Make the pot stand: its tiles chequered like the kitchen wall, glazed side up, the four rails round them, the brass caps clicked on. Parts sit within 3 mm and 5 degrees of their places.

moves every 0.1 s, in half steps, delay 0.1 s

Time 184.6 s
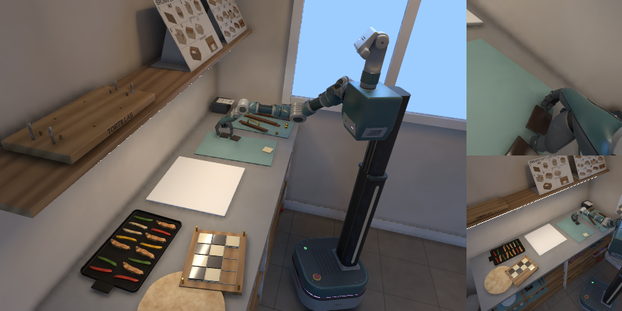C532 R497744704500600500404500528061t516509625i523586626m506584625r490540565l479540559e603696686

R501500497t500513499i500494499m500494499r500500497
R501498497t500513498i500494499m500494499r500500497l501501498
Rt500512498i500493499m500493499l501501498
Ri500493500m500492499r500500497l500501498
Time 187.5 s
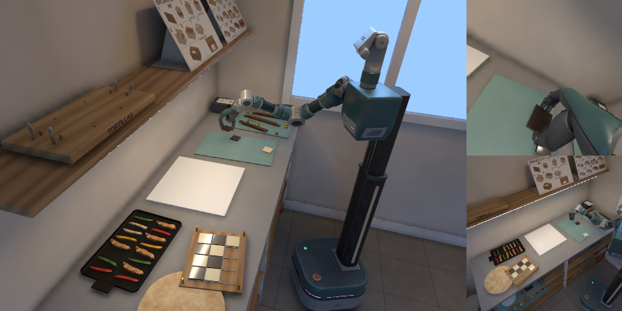C532 R501719677500600500414500551048t516516624i524579625m506579625r490542556l478542551e599699679

B510519530
B513527543
B516534553
B518540562
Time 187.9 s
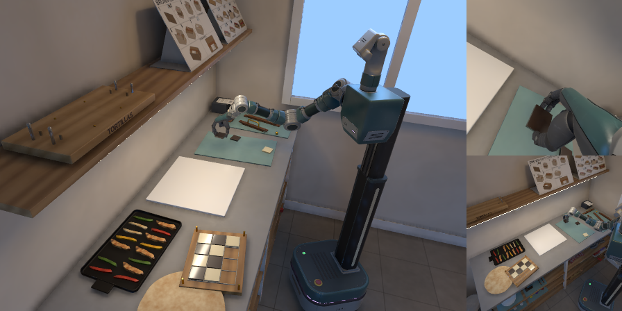C532 R492719657500600500410500544048t516516624i524579625m506579625r490542556l478542551e590699666

B520544569
B521547574
B522549577
B522550578
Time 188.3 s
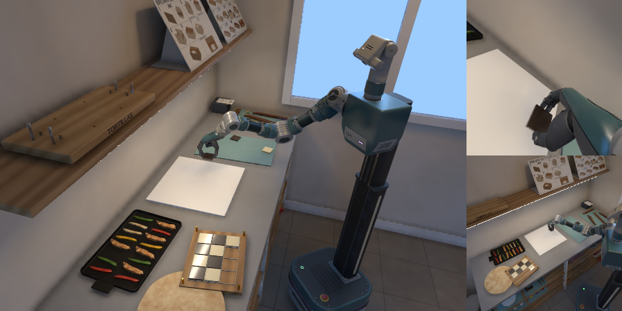C532 R478719593500600500403500522048t516516624i524579625m506579625r490542556l478542551e573699630

B522549577
B521547573
B519544568
B517539561
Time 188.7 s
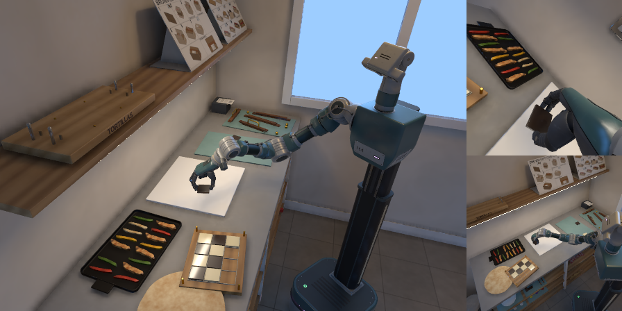C532 R479719529500600500400500500048t516516624i524579625m506579625r490542556l478542551e563699586

Rt502512498i499495499r500501500 B515533552
B513526542
B510519530
B506511518
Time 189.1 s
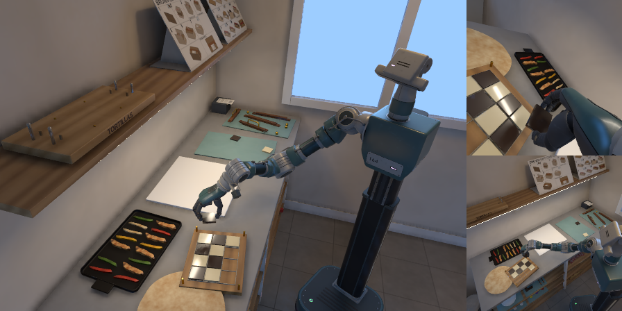C532 R487718488500600500401500485048t517516624i523579625m506579625r490542556l478542551e562699554

hold
hold
hold
Rt499512499
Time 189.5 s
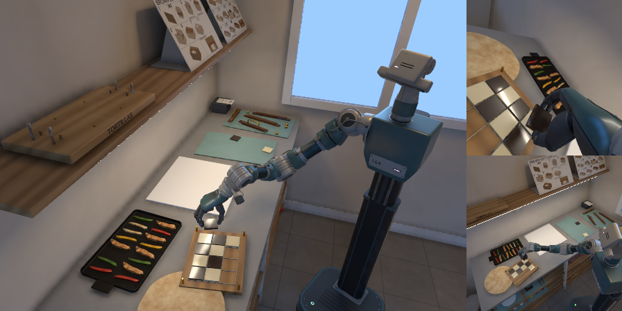C532 R488719483500600500401500483048t517516624i523579625m506579625r490543556l478542551e563699548

hold
hold
hold
hold
